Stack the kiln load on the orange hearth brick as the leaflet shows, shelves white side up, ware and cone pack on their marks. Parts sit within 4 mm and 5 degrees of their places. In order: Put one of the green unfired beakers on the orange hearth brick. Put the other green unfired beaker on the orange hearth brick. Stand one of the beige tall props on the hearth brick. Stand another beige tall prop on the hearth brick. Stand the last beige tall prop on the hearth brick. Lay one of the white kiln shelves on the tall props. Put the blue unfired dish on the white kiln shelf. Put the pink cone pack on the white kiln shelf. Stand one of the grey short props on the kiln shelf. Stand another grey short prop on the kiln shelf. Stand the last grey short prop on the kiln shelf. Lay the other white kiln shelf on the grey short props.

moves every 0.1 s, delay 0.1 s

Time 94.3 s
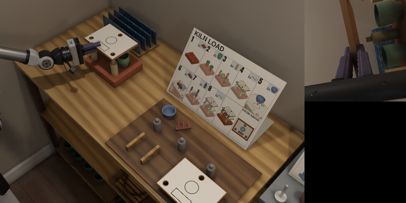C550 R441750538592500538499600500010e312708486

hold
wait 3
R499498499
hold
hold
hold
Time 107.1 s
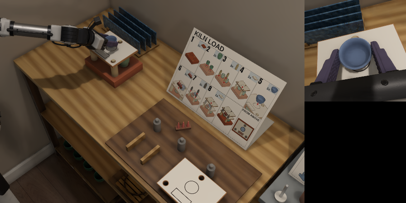C550 R453750545558559556569500428055e332695495

R500509500
R500506500
R500503500
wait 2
R500500500500500500515
hold
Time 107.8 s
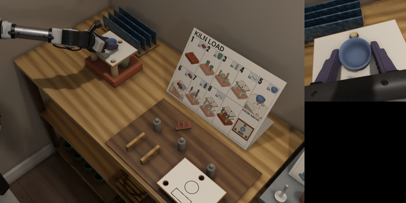C550 R453753545558559556569500428055e332698495

hold
hold
hold
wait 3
R498489497
R496477494500499500514
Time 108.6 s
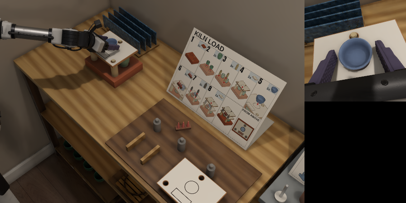C550 R453753545558559556569500428070e332698495

R499466486500497501500
R506466478498495501500e505487498
R520481468496492501500e522498507
R531501463495489502500
R538512460495487502500
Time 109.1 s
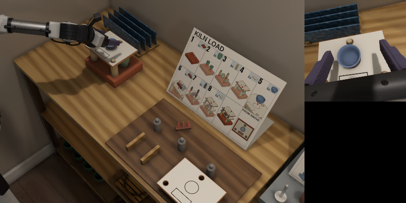C550 R455740537554561558574499433084e334692494

R538514460495486502500
R537515460494486502500
R537515460494487502500e566501504
R537515460494487502500e567502499
R537514460495487502500e568504494
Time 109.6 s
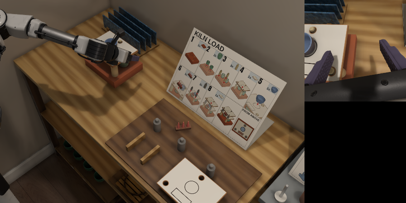C550 R474747517538569562587496451084e364692500

R537514459495487502500
R537514459495487502500
R537515459494486502500
R537515459494486502500e562511476
R537515459495487502500e560506470
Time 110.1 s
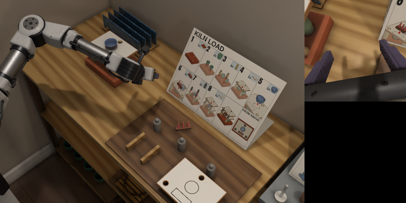C550 R492754496521575563596496474084e397697494

R537513459495487502500e557508466
R537513458495487502500e554514463
R537514459494487502500e551518460
R536515460495488501500e548519457
R535513462495488501500e543518454
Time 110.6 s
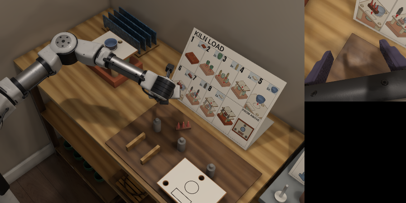C550 R511761475503582558600498497084e426703477

R530511466496489501500e536516455
R525509472497491501500e528513459
R518507480498494500500
R513505486498496500500
R507502493
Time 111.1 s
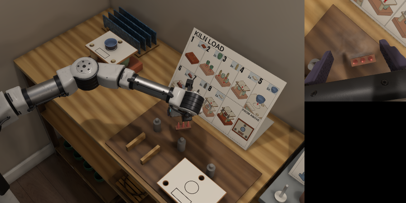C550 R525767459492585552599501515084e443711456

hold
hold
hold
R499509499
R498518498500500500497
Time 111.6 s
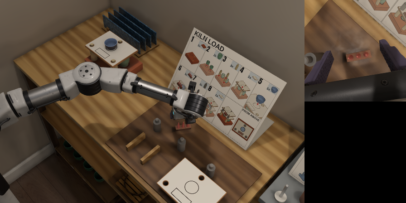C550 R526767458491586551599501516084e445712453

R498526498
R498526498
R498524498
R499519499500500500497
R500516500
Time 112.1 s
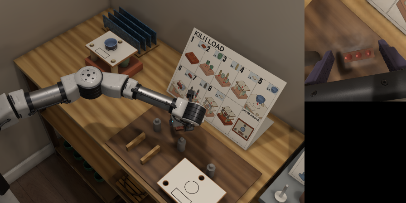C550 R526778457491586551599501517081e445718453

R500512500500500500497
R500507500
R500502500500500500497
R500500500
R500500500500500500497
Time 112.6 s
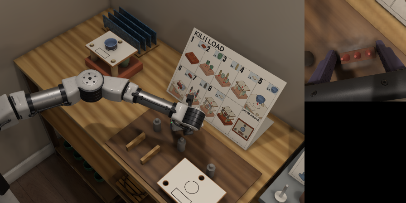C550 R526783457491586551599501517072e445721453

Re500496501
R500500500500500500497
hold
R500500500500500500497
hold
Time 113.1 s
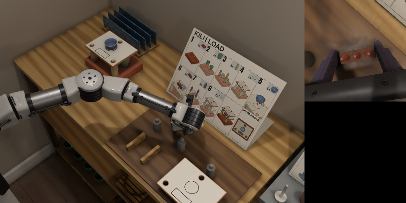C550 R526783457491586551599501517066e445720453

R500500500500500500497
hold
R500500500500500500497
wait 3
R500488500
R498475502500501500500
R491463510500504500500e487474521
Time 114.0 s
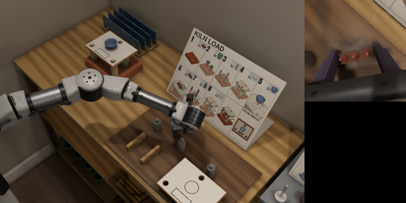C550 R526780457491586551599501517061e445720453

R480462519500507500500
R470469530500511500500
R463478536499514500500
R459483540499515500500e449481554
R458483540500515501500e445481548
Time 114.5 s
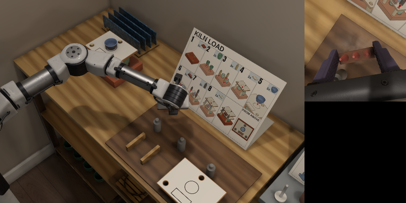C550 R513766469500586551600500499061e432708471

R458483540500515501500e445482541
R459484540500515501500e441484537
R459484540499514500500e439485532
R459483540500514500500
R458484539500515500500
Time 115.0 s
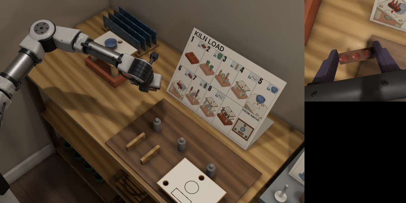C550 R492757489513586549596500474061e403699492

R459484539500515501500
R459484539500515501500e436492512
R459483539500515500500e436494507
R458483539500515500500e435499504
R459484539500514500500e439502500
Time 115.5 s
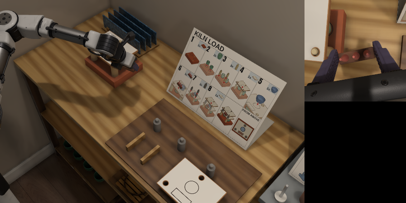C550 R471749509526586545586501449061e371695500

R460487538500514500500e443504497
R461491537500513500500e448508495
R465498532500511500500e459512495
R471507527500508501500e468513495
R480511519500505501500e478510496
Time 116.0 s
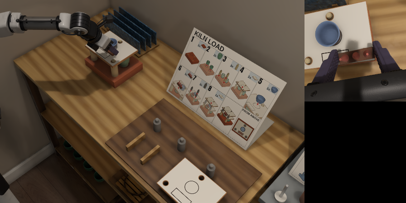C550 R452745527535586538573501431061e343698499

R486510513500503500500
R494506506
R498503502
hold
hold
R495502506
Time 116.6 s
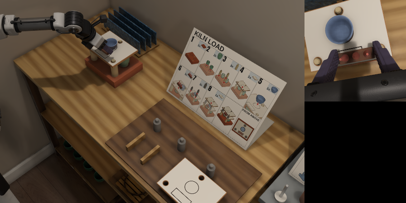C550 R448748531536586536570501428061e336702498

R491505513
R490509514
R493512510
R497512505
R499511502
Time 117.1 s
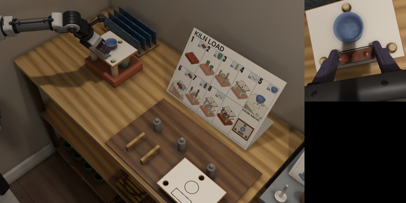C550 R444752536536586536570501428061e334705497

R500509500
R500508500
R500505500
hold
hold
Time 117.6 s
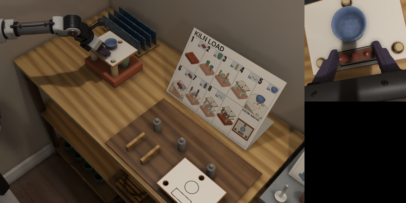C550 R444756537536586536570501429061e334707498

hold
R500500500500500500515
hold
hold
hold
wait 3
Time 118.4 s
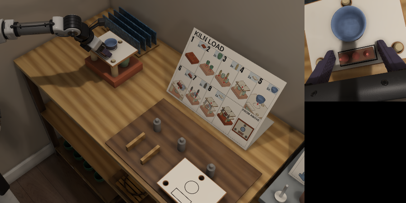C550 R444756537536586536570501429076e334707498

hold
R500488500
R501475498500500500476e500485498
R505463490501502499500e501479497
R510463478501504498500
R515480463502507496500
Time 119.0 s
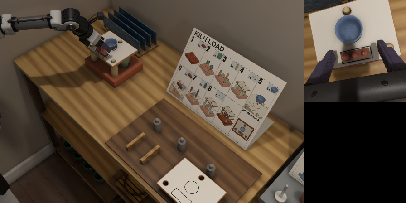C550 R445746534537585536569501427076e334703497

R519499452502509495500
R521511446503510494500e502508502
R523513444503510494500e505506503
R524514444503510494500
R525514445502510494500
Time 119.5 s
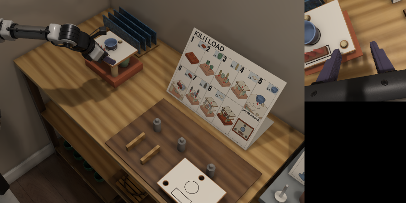C550 R455746509550580534557499418052e335703497

R528513447502510493500
R530513448503511493500
R532513449503511494500
R534514451503510494500
R537513453503510493500
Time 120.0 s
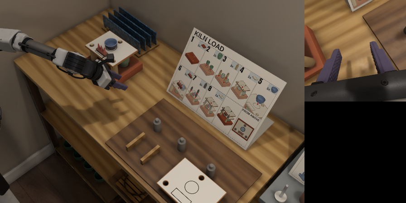C550 R470753483564572527541498409052e346709501

R539514454503511493500
R539513456503511494500
R538512458502510494500
R533511464502508495500
R527509470502507495500
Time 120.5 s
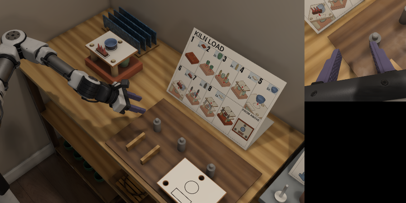C550 R489759461575563518524499403052e369719503

R520506478502505496500
R514504485501504497500
R507503492
R502501497
hold
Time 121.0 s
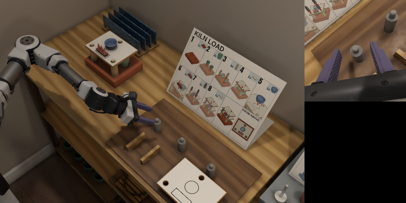C550 R497762452579559514518500402052e380724502

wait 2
R504508502
R507517504500500500493
R509525504
R510526504
R509523502
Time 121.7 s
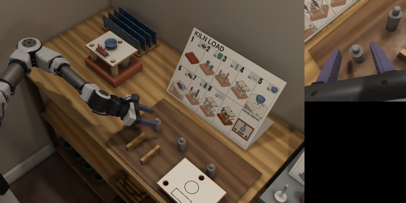C550 R499768453579559514518500402052e381727501

R507519502500500500493
R505514502
R504511501
R503506501
hold
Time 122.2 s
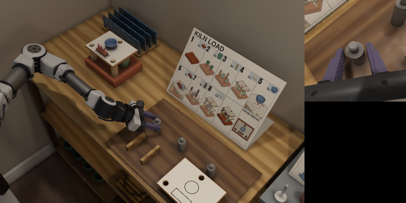C550 R502777454579559514518500402038e383733500

R500500500
R500500499500500500493
R500500500
hold
R500500500500500500493
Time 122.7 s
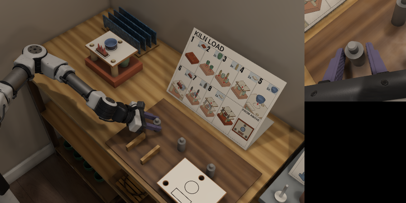C550 R503777454579559514518500402032e384733500

hold
hold
R500500500500500500493
hold
R500500500500500500504
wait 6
R500488500
R499474501
R497458507500499500500
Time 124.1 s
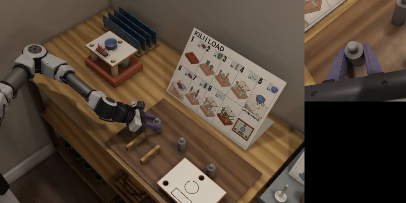C550 R503776454579559514518500402029e384733500

R494453516500497500500
R488460532500494500500
R482474547500492500500
R478484556500490500500
R478487558500490500500
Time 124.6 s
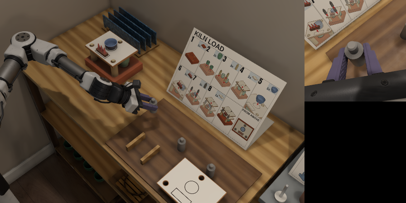C550 R498758466578559520525500403029e376719503

R478488558500490500500
R477488558500490500500
R477488558501490500500
R477488557501490500500
R477488557500490501500
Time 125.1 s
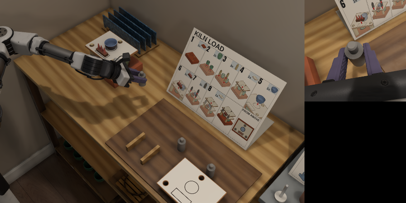C550 R487751495574559533541500409029e357714503

R476487558500489500500
R477487558500489500500
R477488557501490500500
R477488556501490500500
R477489554500490500500
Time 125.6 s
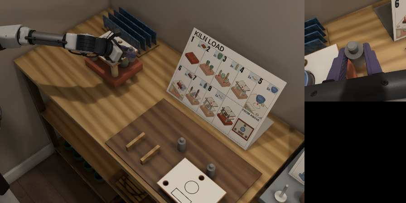C550 R476745524566560545556500417029e346710501

R481490547500492500500
R484491539500493500500
R488493529501495500500
R491495520500496500500
R495498510
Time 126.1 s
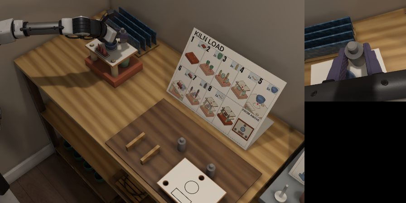C550 R467740546560560554567500426029e342708500

R498499504
hold
hold
hold
R495502508
R490506515
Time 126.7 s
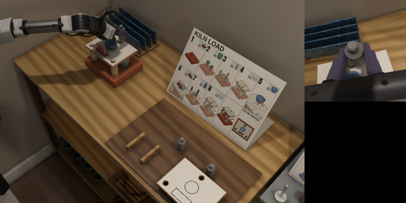C550 R465740549559560555568500427029e341708500

R490512515
R494516509
R498517504
R499516501
R500513500
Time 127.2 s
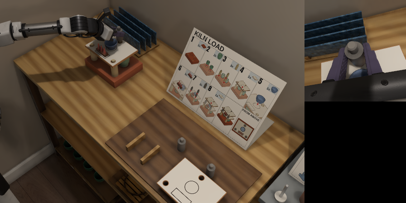C550 R462746554559560555568500427029e339711500

R500510499
R500505500
hold
hold
R500501500500500500515
hold
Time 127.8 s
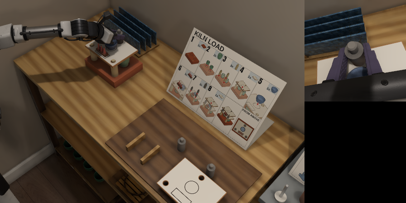C550 R462750554559559555568500427029e339714500

hold
hold
hold
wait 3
R497489497
R494477492
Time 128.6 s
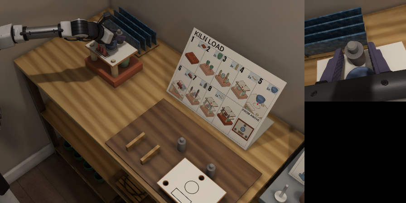C550 R462750554559559555568500427044e339714500

R492463484
R495461476500502500508e491473494
R507476463500505500500
R519497453500508500500
R528510448500510500500
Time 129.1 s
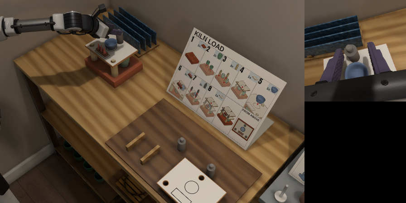C550 R460736544560559553566500425044e335705498

R529513448500510500500
R529513447500510500500
R528513447499510500500
R529513447499510500500
R528513447500509500500
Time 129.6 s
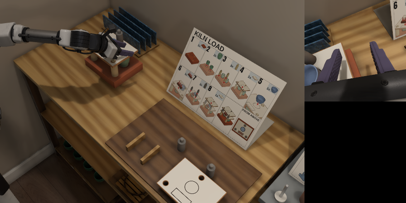C550 R474741518568559542552500415052e343708501

R528513447500509500500e530504505
R528513447500510500500
R528513447500510500500
R528513447500510500500
R528513447500510500500
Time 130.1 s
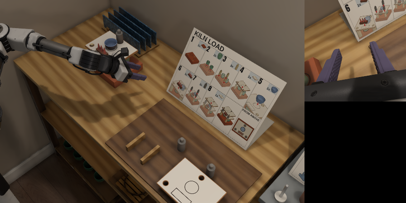C550 R488748491574559531538501407052e359711503

R528512447499510500500
R528513447499510500500
R527513447500509500500
R527513447500509500500
R527512447500510500500
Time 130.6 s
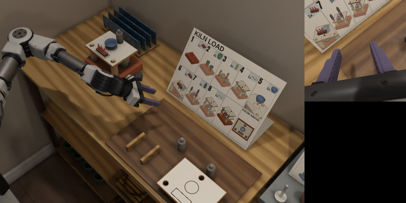C550 R502754465578560518522500402052e379716502

R527513449500510500500
R525512451500509500500
R522510457500508500500
R518508464500507500500
R513506474500505500500
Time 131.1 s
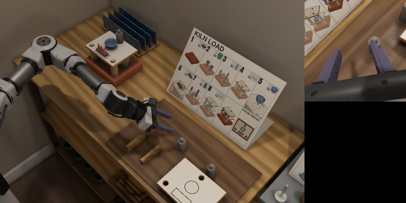C550 R515760440580560505506500400052e399720496

R509505482499503500500
R505502490
hold
hold
hold
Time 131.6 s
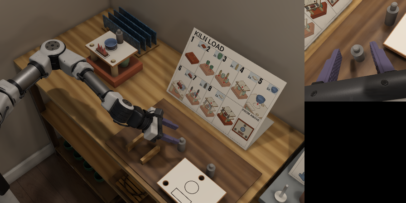C550 R519762431580560501501500400052e406722493

R503508500
R507517500500500500493
R510525500
R511526501
R509523500
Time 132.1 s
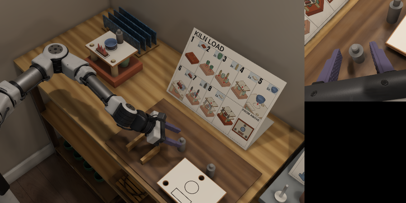C550 R522769431580560501501500400045e408725492

R507518500500500499493
R505514501
R505511501
R503506500
hold
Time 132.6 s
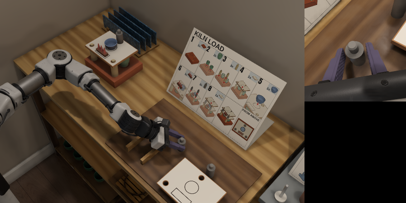C550 R525777431580559501501500400038e410731490

hold
R500500500500500500493
R500500500
hold
R500500500500500500493
hold
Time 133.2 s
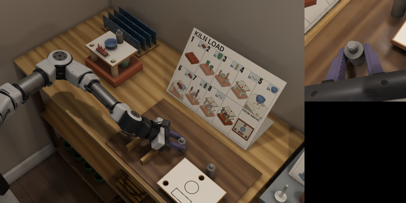C550 R526778431580559501501500400029e410732490

hold
hold
R500500500500500500493
R500500500500500500504
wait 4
R500488500
R498476502
R490466508501498500500
R478465515500496500500
R466473524500493500500
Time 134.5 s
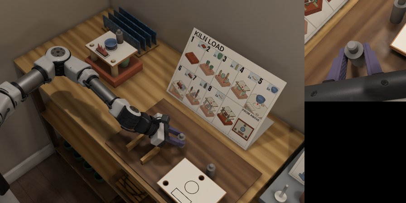C550 R524770432580559502502500400029e409726491

R457484530500491500500
R453491534500490500500
R452492534500490500500
R452491534500490501500
R452491534500490501500
